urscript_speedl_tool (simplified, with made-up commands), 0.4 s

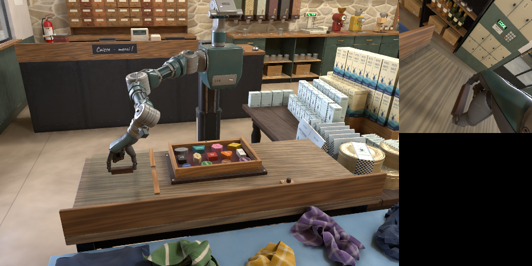R -286 592 1027, -1 100 -1, -98 -1 -21, 50, tips 15 3 125, 15 91 126, 6 45 63, -10 43 56, -22 42 51. Base. Camera 699, 0 40 92, 100 -1 0

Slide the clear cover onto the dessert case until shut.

speedl(in_tool([0.000, 0.000, 0.000, 0.00, 0.00, 0.00]), a=5)
rq_move(161)
set_thumb([0.000, 0.000, 0.000])
set_index([0.000, 0.000, 0.000])
set_middle([0.000, 0.000, 0.000])
set_ring([0.000, 0.000, 0.000])
set_little([0.000, 0.000, 0.000])
set_base([-0.050, -0.065, 0.051])
